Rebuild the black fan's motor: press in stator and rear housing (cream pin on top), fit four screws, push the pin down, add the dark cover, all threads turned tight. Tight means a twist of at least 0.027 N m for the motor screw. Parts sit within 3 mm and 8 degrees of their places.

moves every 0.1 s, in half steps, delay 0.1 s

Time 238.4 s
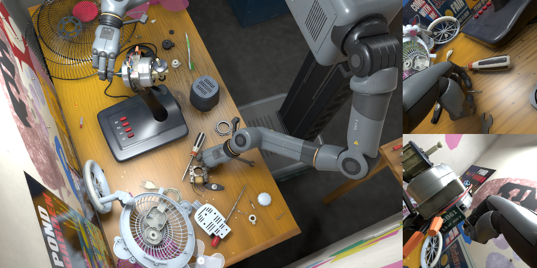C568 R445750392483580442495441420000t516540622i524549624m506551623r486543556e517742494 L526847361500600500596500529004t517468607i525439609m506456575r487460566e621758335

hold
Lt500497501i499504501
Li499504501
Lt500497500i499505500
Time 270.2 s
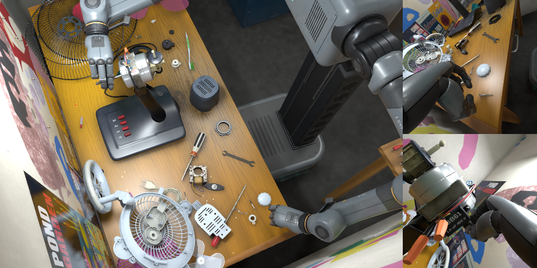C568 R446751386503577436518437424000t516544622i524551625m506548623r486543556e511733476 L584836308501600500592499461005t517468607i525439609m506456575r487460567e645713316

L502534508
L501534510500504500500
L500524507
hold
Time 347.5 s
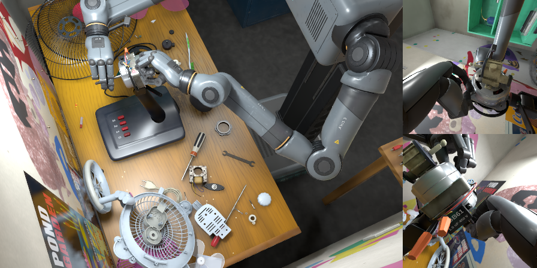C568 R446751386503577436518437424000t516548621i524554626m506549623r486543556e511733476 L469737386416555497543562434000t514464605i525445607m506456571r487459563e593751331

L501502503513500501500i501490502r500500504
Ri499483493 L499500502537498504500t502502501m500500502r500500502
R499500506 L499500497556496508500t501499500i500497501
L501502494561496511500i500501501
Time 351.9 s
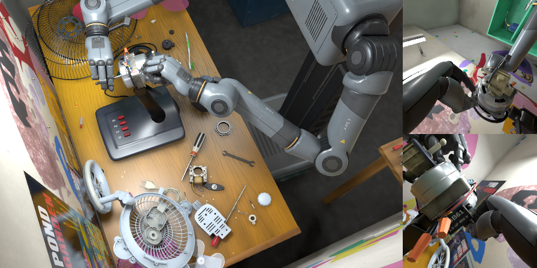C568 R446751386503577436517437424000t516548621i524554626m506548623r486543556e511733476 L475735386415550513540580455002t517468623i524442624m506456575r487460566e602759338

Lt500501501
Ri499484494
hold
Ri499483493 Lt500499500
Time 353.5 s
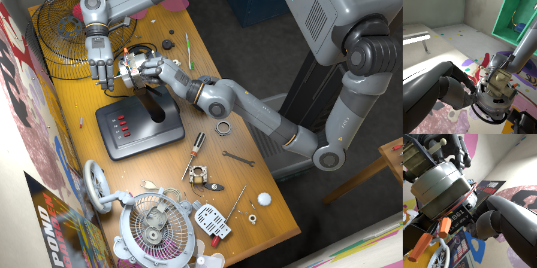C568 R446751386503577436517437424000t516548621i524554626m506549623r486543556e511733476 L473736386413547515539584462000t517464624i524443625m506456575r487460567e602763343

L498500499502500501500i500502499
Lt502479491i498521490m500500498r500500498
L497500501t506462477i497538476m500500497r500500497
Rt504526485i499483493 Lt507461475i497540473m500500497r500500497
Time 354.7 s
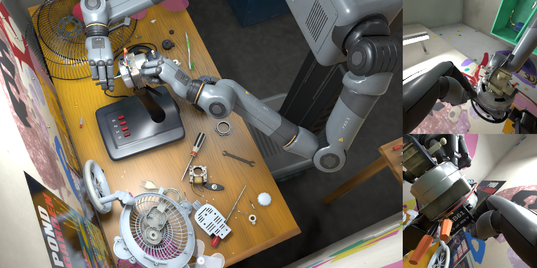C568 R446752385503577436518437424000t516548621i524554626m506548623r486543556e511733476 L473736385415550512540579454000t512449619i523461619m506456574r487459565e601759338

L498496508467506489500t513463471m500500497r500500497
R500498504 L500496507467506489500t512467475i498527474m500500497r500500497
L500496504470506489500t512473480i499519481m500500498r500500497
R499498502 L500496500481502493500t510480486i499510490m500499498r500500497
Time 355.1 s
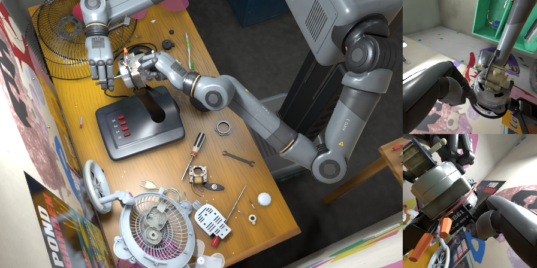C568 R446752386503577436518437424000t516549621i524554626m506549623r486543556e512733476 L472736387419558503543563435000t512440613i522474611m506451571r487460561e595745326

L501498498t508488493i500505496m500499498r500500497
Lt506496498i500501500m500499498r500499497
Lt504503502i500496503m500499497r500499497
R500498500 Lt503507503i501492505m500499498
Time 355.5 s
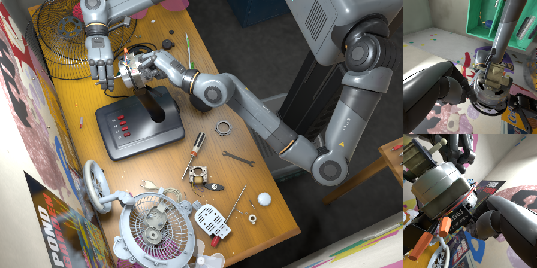C568 R446752386503577436518437424000t516549621i524554626m506549623r486543556e511733476 L473735386419559501544560433000t512441613i522468616m506448569r487459557e594744325

Lt502509503i501490505m500501499
Ri499484494 Lt500517505i501481508m500504503r500501504
Lt500526507i502472510m500506505r500501508
Ri499483493 Lt499525506i502473508r500501506
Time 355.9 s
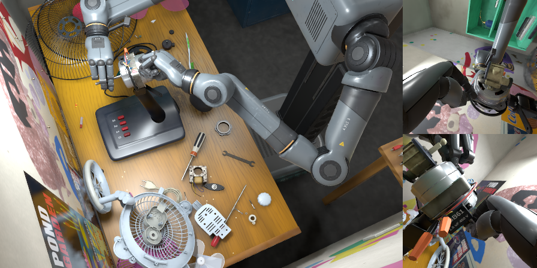C568 R446752386503577436517437424000t516549621i524554626m506549623r486543556e511733476 L473736386420559501544560433000t511454617i523459620m506452571r487460561e594744325

L499498502t501517504i503472507m500503502r500500506
Lt502509502i502472505m500502502
Ri499484494 Lt503503502i502476504
R498502503 L492498505i502480503
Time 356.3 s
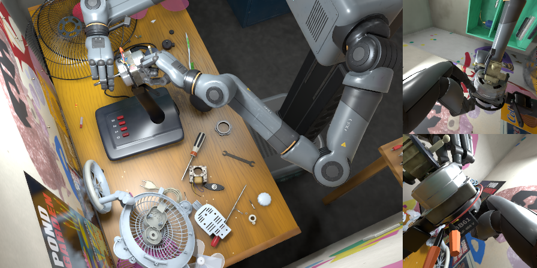C568 R446751386503577436518437425000t516549620i524554626m506549623r486543556e511733476 L474735386420560501544560433007t513471621i525440624m506456574r487460566e595744325

Rt505522488i498477490m500489493 Lt502499501
Lt502498501
Rt504516493i499482493m500492496 Li501489501
Rt504517491i498482492m500492495
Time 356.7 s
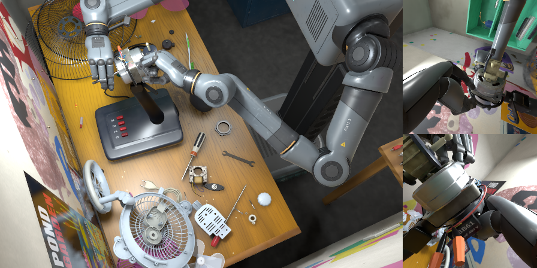C568 R446751386503577436518437424000t516548621i524553626m506548623r486543556e511732476 L473735386420560501544560433008t515470623i525437625m506456575r487460566e595744325

Rt503515493i499486494m500493496r500500501 Lt501499500i501490501
Rt503512495i499488495m500495497 Li501491502
Rt504519491i499484493m500491495 Li501492502
R498502499t504523488i498481491m500489493 L496498502t501499501i501493502
Rt504521489i499482492m500490494
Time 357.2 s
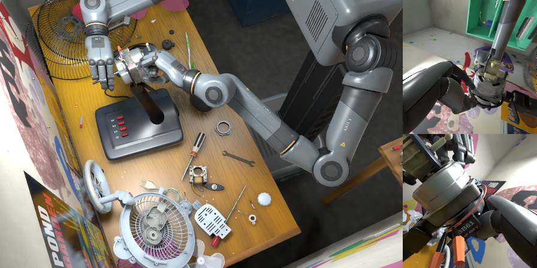C568 R446751386503577437518437424000t516548621i524554626m506548623r486543557e511732476 L473735386420559501544560433007t516469623i525437624m506456575r487460566e595744325

hold
Rt504521489
R498500503t503514493i499486494m500493496r500501498 L495500504i501492503
Rt502507496i499490496m500497498
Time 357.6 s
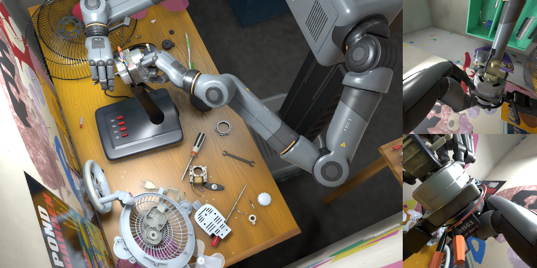C568 R446751386503577437518437424000t516548621i524554626m506548623r486543557e511732476 L473735386420559501544560433005t517469624i525438624m506456575r487460566e595744325

Rt500499499i500495498m500501500r500501498 Li501492503
Rt499494500i500497499m500503501
Ri500498500m500503502r500499502 Li501493502
Rr500498504 L496500502510498503500
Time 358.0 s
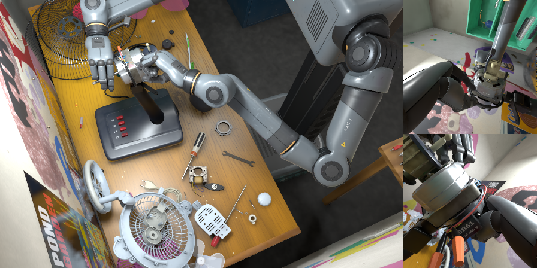C568 R446751386503577437518437424000t517545620i524554626m506550623r486543555e511732476 L473735386419559501544560433005t517469624i525439625m506456575r487460566e595744325

Rt499496501r500498504 L498500499525496508500
Rt500496501r500499503 L499502497538494511500
Rm500503501r500500502 L501502498541494513500
Rt500499500i500495498m500501500 L500500500530494511500
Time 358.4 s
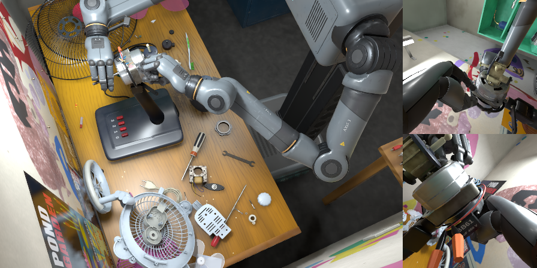C568 R446751386503577437518437424000t516542621i524554626m506552625r487541560e511732476 L474735385416552512541577451006t517469624i525437626m506456575r487460566e600756335

Rt500502499i499494498r500501500 Li500496500
Rt502514494i499487495m500493496r500499500 Li500505498
Rt502515494i499488496m500492496r500501498 Lt503498499i499506498
Rt501506498i499492498m500497499r500501497 Lt504497499i500505499
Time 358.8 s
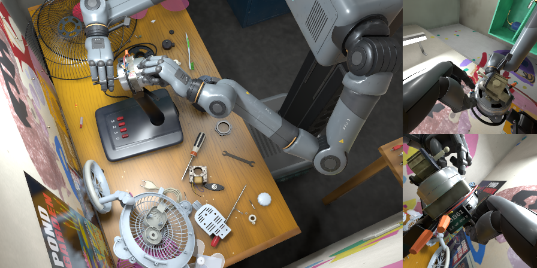C568 R446751385503577437518437424000t516545620i524552625m506550624r487542560e511733476 L474735385414550513540580456008t514470624i525437625m506456575r487460566e602760339

Rt500497501i500496499m500502501
R498502508t500497501i500497499 L503500502
Rr500499501 L508494495t504498500
Rr500499502 L515490490t504498500
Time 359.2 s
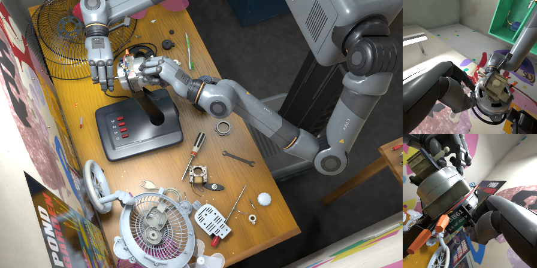C568 R446751385503577437518437424000t516541621i524552625m506552625r487542557e511733476 L474735384414550513540580456005t516468623i525439625m506456575r487460566e602759338

Ri500497499m500499500r500499503 L522490490
R499502502 L520492491
L510494495t499500500
Rr500500501 Lt498501501
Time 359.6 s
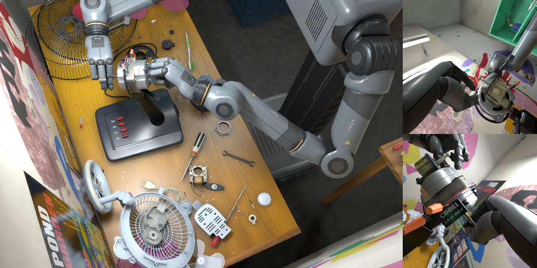C568 R446751386503577437517437424000t516540621i524550625m506552625r487541560e511733476 L478733382414550513540580456003t519467623i525439625m506456575r487460566e606758336

Rm500499499 Lt498501500
hold
R502498501
Rt501500500i500501500m500501500
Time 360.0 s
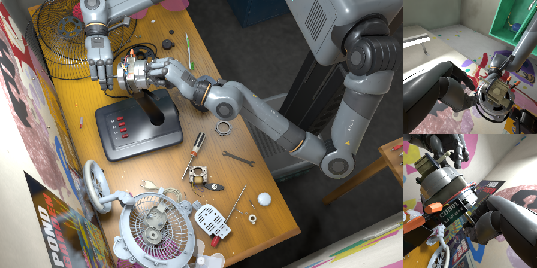C568 R446751386503577436518437424000t516540621i524550625m506551624r487541561e511733476 L478733382414550513540580456004t517468623i525439625m506456575r487460566e606758335

R501500503t500485503i501516503m500515504r500499502
Rt500460503i503537504m500536505r500499504
R499500502t500450499i505554498m500546501r500499505
R499500502t501461496m500536497
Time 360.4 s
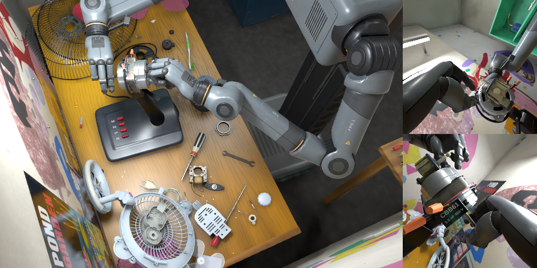C568 R446752386503577436518437424063t516505625i527584629m506585629r487540565e511733476 L478733382414550513540580456004t517468623i525439625m506456575r487460566e606758335

R501500503t501481496i502524494m500522495
R501500503
Rm500504499
R500500504i500504499
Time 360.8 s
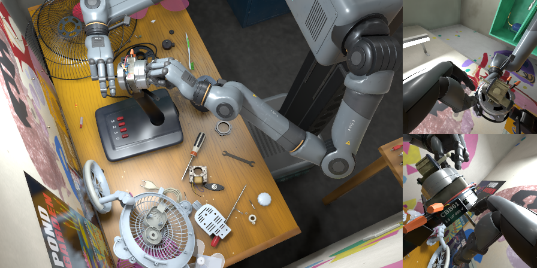C568 R446752387503577436518437424096t517486621i529603624m506607624r487540566e511733476 L478733382414550513540580456004t517468623i525439625m506456575r487460566e606758335

hold
hold
R499502502t500501501
R499498506
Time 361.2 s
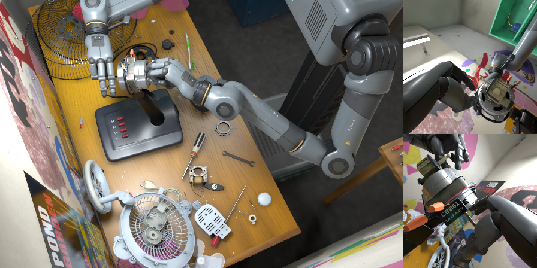C568 R445752387503577436518437424096t517486621i529607623m506607625r487540566e511733477 L478733382414550513540580456004t517468623i525439625m506456575r487460566e606758335

R500484516
R498468529
R498458538
R495458546501504503500
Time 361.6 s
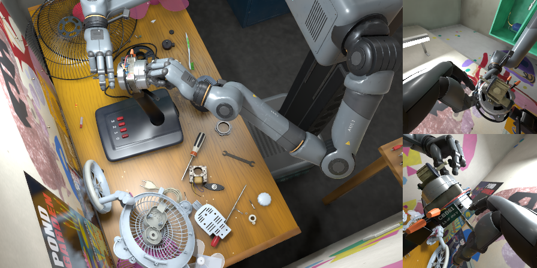C568 R445746393503577436517437424096t517487622i529607623m506607625r487540566e511733482 L478733382414550513540580456004t517468623i525439625m506456575r487460566e606758335

R492470568501522510500
R494486587500540519500
R516496594489548526500 L501500503
R544500585471544532500e612600605
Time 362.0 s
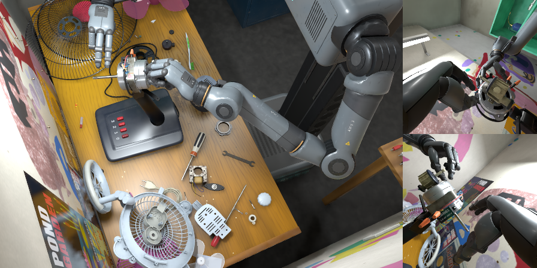C568 R444742409477575438506437422096t517487622i529607623m506607625r487540566e520743505 L478733382414550513540580456004t517468623i525439625m506456575r487460566e606758335

R573504561455530531500e641622548
R589508535443516528500
R593514512436506520500
R592518495434500509500
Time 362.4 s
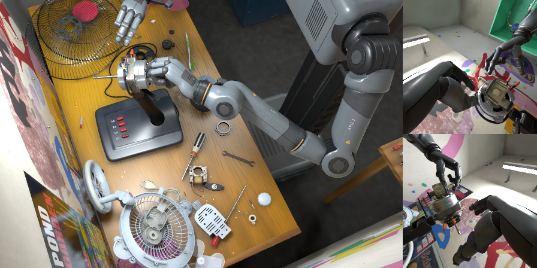C568 R461743418454541421510414450096t517487622i529607623m506607625r487540566e552768506 L478733382414550513540580456004t517468623i525439625m506456575r487460566e606758335

R584516481434496497500e620552411
R573514469434494486500e591528431
R551512458442494469500e564512452
R528512449453496458500e543506463
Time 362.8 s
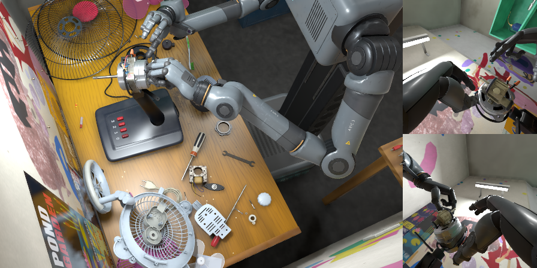C568 R476744412458505409501400494096t517487622i529607623m506607625r487540566e572775491 L478733382414550513540580456004t517468623i525439625m506456575r487460566e606758336

R504508447473498467500e512502472
R488504451490500482500e488500481
R488500469e486498489
Re495500497
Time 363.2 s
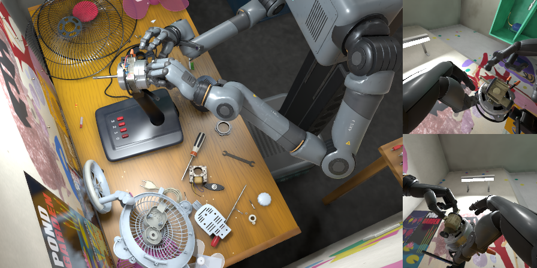C568 R476745402459500409485401507096t517487622i529607623m506607625r487540566e572775486 L478733382414550513540580456004t517468623i525439625m506456575r487460566e606758336

R500500500500500500500
hold
hold
hold
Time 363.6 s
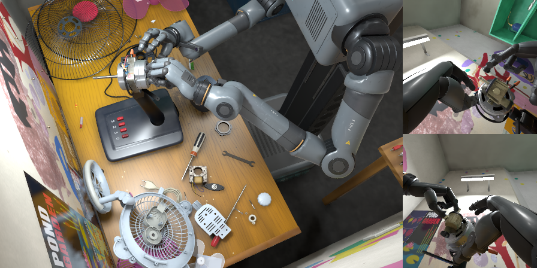C568 R476745402459500409485401507096t517487622i529607623m506607625r487540566e572775486 L478733382414550513540580456004t517468623i525439625m506456575r487460566e606758336

hold
hold
hold
hold
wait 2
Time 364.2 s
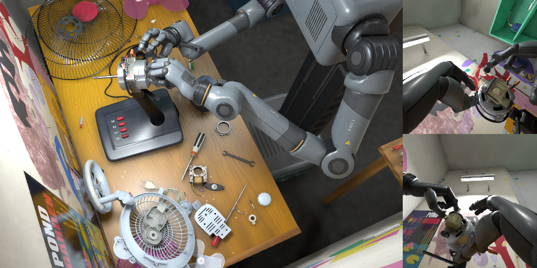C568 R475745402459500409485401507096t517487622i529607623m506607625r487540566e572775486 L478733382414550513540580456004t517468623i525439625m506456575r487460566e606758336

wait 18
R495498485502500501500t500503501i500496501m500496500e486498503
R490498470504500500500e472496504
R486498466504500500500t500503501i500497501e467494501 L500500500
R486498468e471494498
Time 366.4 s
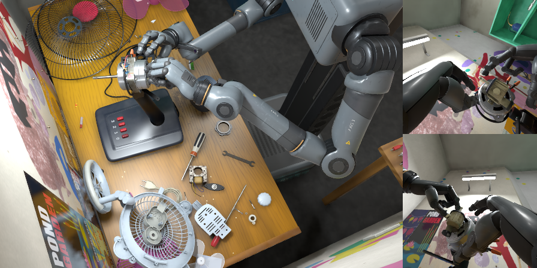C568 R474745398459502409485401505096t517490623i529603624m506604625r487540566e567774487 L478733382414550513540580456004t517468623i525439625m506456575r487460566e606758336

R491498473502500501500e474496496
R492500479e481498493
R497500486
hold
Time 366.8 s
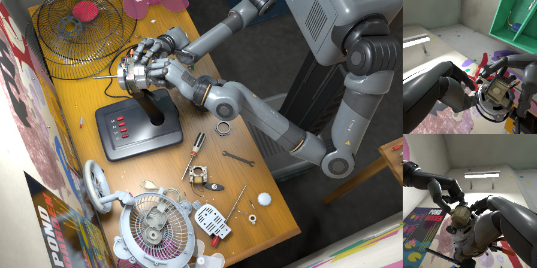C568 R472745393459502409486401504096t517491623i529603625m506603625r487540566e563774486 L478733382414550513540580456004t517468623i525439625m506456575r487460566e606758336

hold
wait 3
R499500502
hold
hold
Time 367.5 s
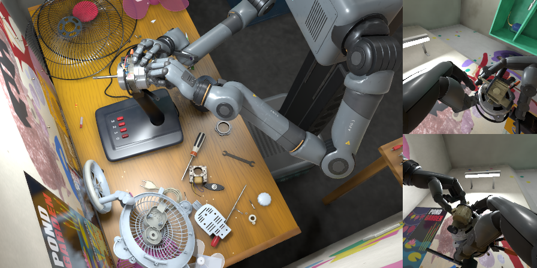C568 R472745393459502409485401504096t517491623i529603625m506603625r487540566e563774486 L478733382414550513540580456004t517468623i525439625m506456575r487460566e606758336

hold
Rt500505501i499494500m500495500
hold
Rt500506500i500496500m500495500
Rt500504500i500501500m500495500
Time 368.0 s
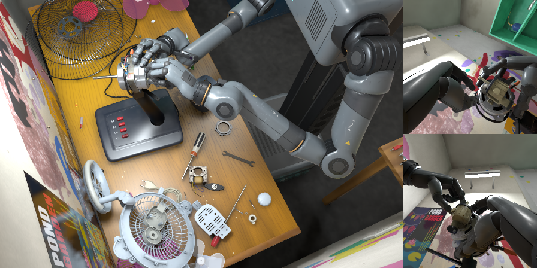C568 R471745393459502409485401504084t517497624i528597625m506599625r487540566e563774486 L478733382414550513540580456004t517468623i525439625m506456575r487460566e606758336

Rt500503500m500500499
Rt500504500m500501500
R499502502
Rt500503500
Rt500503500
Rt500503500
Rt500505500i500497500m500496500
Rt500520500i499489502m500488501r500500498
Rt502535496i499481502m500481499r500500497
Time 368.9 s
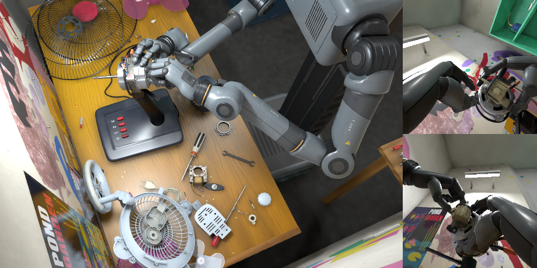C568 R471745393459502409485401504079t517503624i528598625m506599624r487540566e563774486 L478733382414550513540580456004t517468623i525439625m506456575r487460566e606758336

Rt502540494i499480502m500479499r500500497
Rt503541493i499479500m500479498r500500497
R498500499r500500497
Rt504540493i498478501r500500497
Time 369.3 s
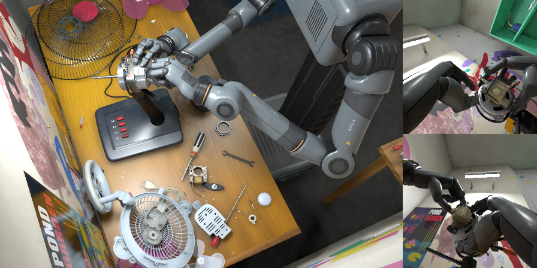C568 R472745393459502409486401504074t516505624i528596625m506596624r487540562e564774486 L478733382414550513540580456004t517468623i525439625m506456575r487460566e606758336

Rr500500497
hold
Rt505541493r500501498
hold
L498504496503504499500t500506500i501494500
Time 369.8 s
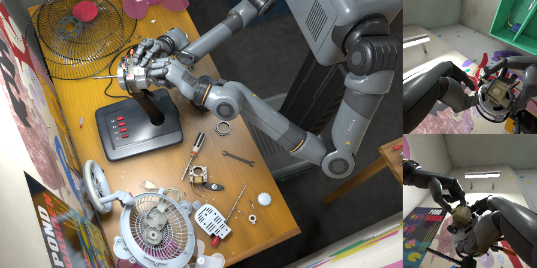C568 R472745393459502409486401504074t516505624i528596625m506596624r487541558e564774486 L478733382414550513540580456004t517468623i525439625m506456575r487460566e606758336

Rr500501499 L497508489507510500500t500512500i501489500
L496512484510514499500t499515500i501486500
L494514482513516498500t500511500
L494514482511516497500
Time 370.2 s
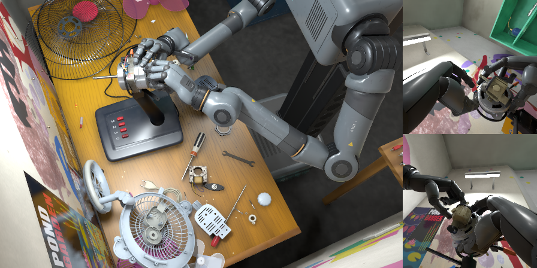C568 R472745393459502409486401504074t516505624i528596625m506596624r487542557e564774486 L478735381416549522537583458023t517481623i526426625m506456575r487460566e606752329

L494514482511516497500t500502500
L494512482511516497500
L494514482513514498500
L494514482512514500500
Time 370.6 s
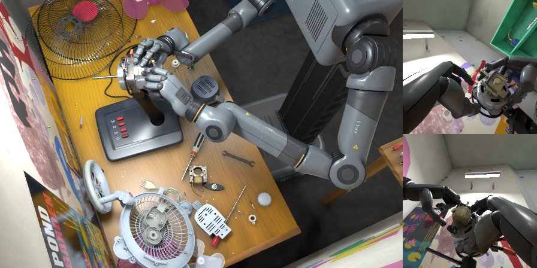C568 R472745393459502409486401504074t516505624i528596625m506596624r487542557e564774486 L477738377420548536534585461028t517484623i526424625m506456575r487460566e605742321

L494514482510516499500
L492510486508512498500
L486506492
Rt506541493r500501499 L482504499
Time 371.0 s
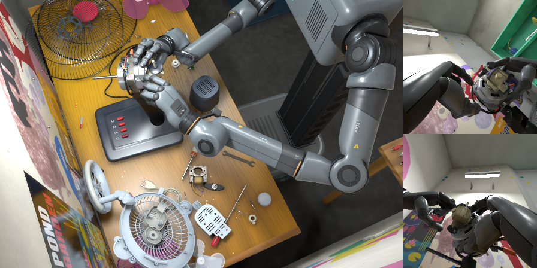C568 R472745393459502409486401504074t516505624i528596625m506596624r487542557e564774486 L475740375424546547531588464028t517484623i526424625m506456575r487460566e601735318

L481504500
L486504501
hold
hold
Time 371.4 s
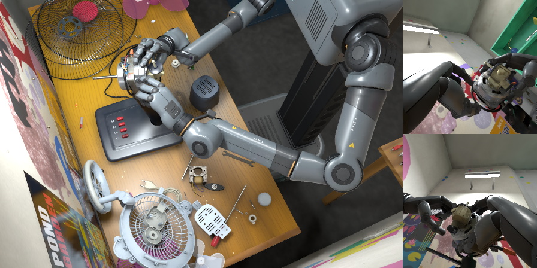C568 R472745393459502409486401504074t517505624i528596625m506596624r486543556e563774486 L472741375425546547531588464028t517484623i526424625m506456575r487460566e599735319

hold
L497502501500502500500
L495506501
L493506503
L495504504
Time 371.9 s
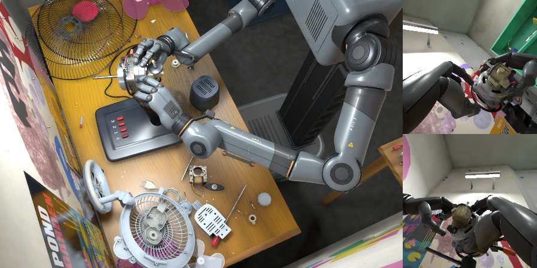C568 R472745393459502409486401504074t517505624i528596625m506596624r486543556e563774486 L472742375425546547531588464028t517484623i526424625m506456575r487460566e598735319

L495504504
R499500497 L495506504i500499500
R499498497 L494508506
R499498497
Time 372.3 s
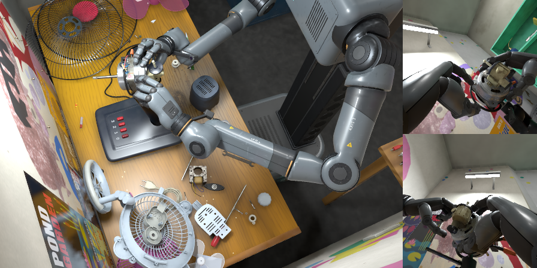C568 R472745393459502409486401504074t516505624i528596625m506596624r486543556e563774486 L471742375425546547531588464028t517484623i526424625m506456575r487460566e597736319

L495506509
L495506509
hold
hold
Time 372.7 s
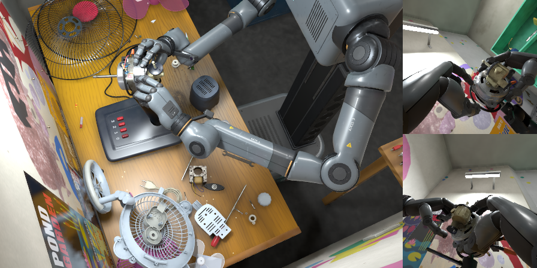C568 R472745393459502409486401504074t516505624i528596625m506595624r486543556e563774486 L471742375424545548530588464028t517484623i526424625m506456575r487460566e597736319

hold
Rt507541492i498479500m499481499 L493506508
hold
L495506509
Li500499501
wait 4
L494504510
hold
hold
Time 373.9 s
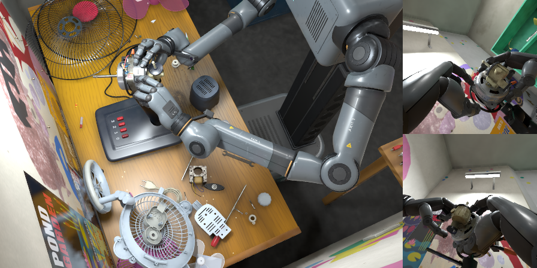C568 R472745393459502409486401504074t516504624i528595625m506595624r486543556e563774485 L471742376424545548530588464028t517484623i526424625m506456575r487460566e597736320

Li500498500
hold
Li500497500
Rt508542493i498480501m499482499
hold
hold
R499498502 L494506510i500497501
L493506512
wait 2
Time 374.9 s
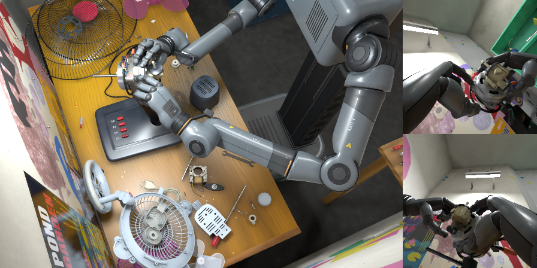C568 R472745393459502409486401504074t517504624i528596625m506595624r486543556e563774486 L471742376424545548530588464028t517484623i526423625m506456575r487460566e597737320

R500498500
Rm499482500
Rm499482500
Rm499482500
Rm499482499 L494506510
Rm499482499 L493506512
Rm499482499 L494506513
Rm499482499
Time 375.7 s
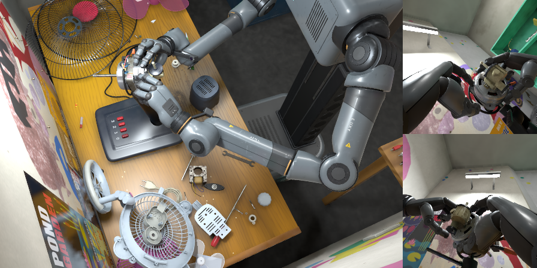C568 R472745393459502409487401504074t517504624i528595625m506595625r486543556e563774485 L471742377425545548530588464028t517484623i526423625m506456575r487460566e597737320

R498498503m499482499
Rm499482499 Li500498500
Rm499482499
Rm499482499
Rm499482499 Li500499500
Rm499482499 L495500504
R499500502m499482499 L500496504
